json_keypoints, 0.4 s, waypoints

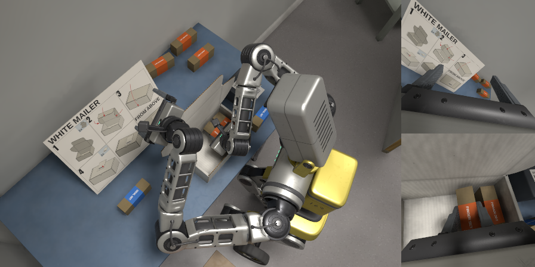R 343 -42 63, 50 -40 -77, -22 -92 33, 38. L 509 119 371, 79 -34 -51, -5 -87 49, 110. Base. Camera 198 462 1217, 16 -38 -91, -89 -45 3
{"right": {"points": [283.9, 5.5, 156.1, 349.9, -15.4, 53.9, 337.0, -68.4, 72.8]}, "left": {"points": [413.9, 159.9, 432.3, 505.3, 62.9, 403.2, 512.4, 175.9, 339.3]}, "base": [0.0, 0.0, 0.000]}

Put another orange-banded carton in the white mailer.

{"right": {"points": [284.0, 5.5, 150.1, 348.7, -19.9, 49.5, 338.1, -63.9, 65.2]}, "left": {"points": [413.6, 160.6, 431.8, 503.8, 62.2, 403.2, 512.5, 174.8, 338.8]}, "base": [0.1, 0.0, 0.000]}
